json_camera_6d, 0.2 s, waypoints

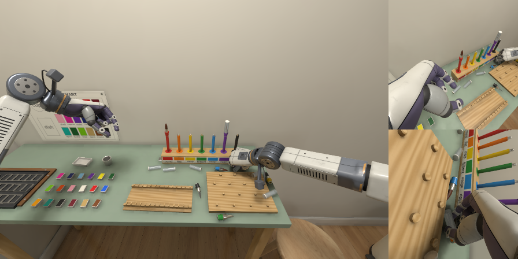R 198 167 738, 21 47 86, -91 -22 34, 7, tips 15 31 124, 15 62 125, 7 44 73, -10 41 64, -21 39 58. L -273 3 538, 56 80 21, -32 44 -84, 13, tips 15 -27 124, 15 -66 126, 6 -43 74, -10 -40 66, -21 -39 60. Base. Camera 558, 0 -84 -55
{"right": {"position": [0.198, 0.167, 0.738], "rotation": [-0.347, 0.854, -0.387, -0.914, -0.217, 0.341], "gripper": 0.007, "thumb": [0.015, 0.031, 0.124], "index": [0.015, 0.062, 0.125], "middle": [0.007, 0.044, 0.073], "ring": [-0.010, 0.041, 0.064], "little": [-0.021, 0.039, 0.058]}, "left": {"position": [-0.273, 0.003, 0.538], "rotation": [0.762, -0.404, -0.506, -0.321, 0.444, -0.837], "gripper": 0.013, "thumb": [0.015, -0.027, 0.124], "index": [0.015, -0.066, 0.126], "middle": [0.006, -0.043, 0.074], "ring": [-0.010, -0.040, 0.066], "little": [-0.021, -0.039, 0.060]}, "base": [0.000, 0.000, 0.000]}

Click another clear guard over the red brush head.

{"right": {"position": [0.197, 0.155, 0.726], "rotation": [-0.361, 0.849, -0.385, -0.907, -0.225, 0.355], "gripper": 0.000, "thumb": [0.015, 0.036, 0.123], "index": [0.015, 0.059, 0.125], "middle": [0.007, 0.044, 0.070], "ring": [-0.010, 0.041, 0.061], "little": [-0.020, 0.039, 0.055]}, "left": {"position": [-0.274, 0.003, 0.538], "rotation": [0.762, -0.403, -0.506, -0.321, 0.444, -0.837], "gripper": 0.013, "thumb": [0.015, -0.026, 0.124], "index": [0.015, -0.066, 0.126], "middle": [0.006, -0.043, 0.074], "ring": [-0.010, -0.040, 0.066], "little": [-0.021, -0.039, 0.060]}, "base": [0.000, 0.000, 0.000]}
